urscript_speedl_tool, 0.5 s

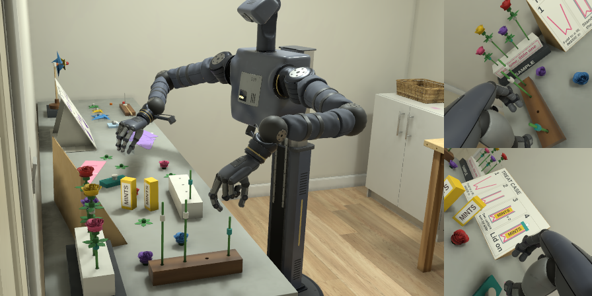R -344 595 1914, -37 88 -30, -35 -43 -83, 41, tips 15 19 125, 24 74 126, 6 74 125, -10 40 66, -21 39 59. L 35 545 1298, 0 100 0, 94 0 34, 47, tips 15 -16 124, 24 -78 125, 6 -78 125, -10 -40 66, -22 -39 60. Base. Camera 732, 1 29 96, 100 -2 0

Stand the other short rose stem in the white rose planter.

speedl(in_tool([-0.140, -0.169, 0.035, 0.62, 0.19, 0.17]), a=5) # right
rq_move(148) # right
set_thumb([0.000, 0.000, 0.000]) # right
set_index([0.000, 0.000, 0.000]) # right
set_middle([0.000, 0.000, 0.000]) # right
set_ring([0.000, 0.000, 0.000]) # right
set_little([0.000, 0.000, 0.000]) # right
speedl(in_tool([0.000, 0.000, 0.000, 0.00, 0.00, 0.00]), a=5) # left
rq_move(131) # left
set_thumb([0.000, 0.000, 0.000]) # left
set_index([0.000, 0.000, 0.000]) # left
set_middle([0.000, 0.000, 0.000]) # left
set_ring([0.000, 0.000, 0.000]) # left
set_little([0.000, 0.000, 0.000]) # left
set_base([0.000, 0.000, 0.000])
